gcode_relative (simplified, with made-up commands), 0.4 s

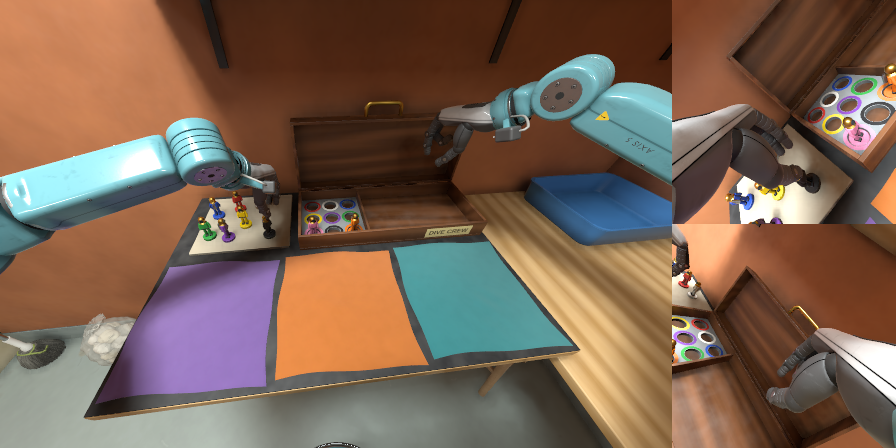R 643 -246 199, 26 15 -95, 83 48 30, 11, tips 15 28 124, 16 65 125, 7 44 74. L 599 127 104, 9 -2 -100, -98 17 -9, 27, tips 15 -26 125, 22 -68 126, 4 -68 125. Base. Head -3 43. Camera 184 -4 427, 73 -4 -68, -5 -100 0

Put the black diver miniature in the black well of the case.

T1 G91 G1 X0.0 Y0.0 Z0.0 A0.0 B0.0 C0.0 S10.8
T2 G91 G1 X0.1 Y12.8 Z-5.5 A0.0 B0.0 C0.0 S26.3
